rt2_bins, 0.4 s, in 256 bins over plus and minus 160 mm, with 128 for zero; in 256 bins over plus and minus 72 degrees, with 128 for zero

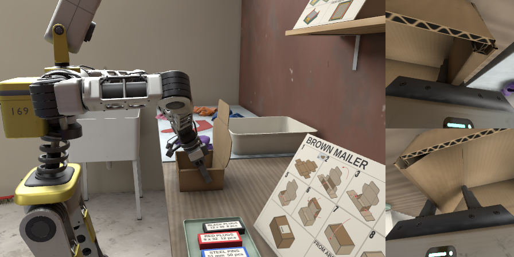R 493 -12 50, 42 -3 -91, 10 100 1, 57. L 516 190 24, 42 -3 -91, 10 99 2, 9. Base. Camera 227 -1051 484, 20 95 -23, 98 -20 0

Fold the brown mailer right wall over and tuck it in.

0 129 117 119 123 128 128 180 128 128 128 128 128 128 255 128 128 128
